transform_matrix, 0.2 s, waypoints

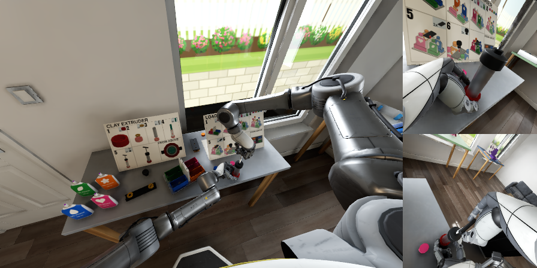R 497 -314 205, 0 0 -100, -80 -60 0, 17, tips 15 27 134, 16 74 135, 7 47 80, -11 44 71. L 501 -312 16, -21 -80 -57, -97 25 0, 26, tips 13 -19 134, 16 -75 135, 7 -48 68, -11 -47 60. Camera 137 -21 745, 70 -16 -69, -22 -98 0
right matrix: 0.595 -0.803 0.000 0.497 -0.803 -0.595 -0.004 -0.314 0.003 0.002 -1.000 0.205; gripper: 0.017; thumb: 0.015 0.027 0.134; index: 0.016 0.074 0.135; middle: 0.007 0.047 0.080; ring: -0.011 0.044 0.071
left matrix: -0.143 -0.968 -0.208 0.501 -0.550 0.252 -0.796 -0.312 0.823 0.000 -0.568 0.016; gripper: 0.026; thumb: 0.013 -0.019 0.134; index: 0.016 -0.075 0.135; middle: 0.007 -0.048 0.068; ring: -0.011 -0.047 0.060

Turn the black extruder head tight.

right matrix: 0.157 -0.988 -0.003 0.497 -0.988 -0.157 -0.002 -0.314 0.002 0.003 -1.000 0.205; thumb: 0.015 0.028 0.134; index: 0.016 0.073 0.136
left matrix: -0.143 -0.968 -0.207 0.501 -0.550 0.251 -0.797 -0.312 0.823 0.000 -0.568 0.017; gripper: 0.011; thumb: 0.011 -0.040 0.130; index: 0.019 -0.055 0.130; middle: 0.007 -0.048 0.067
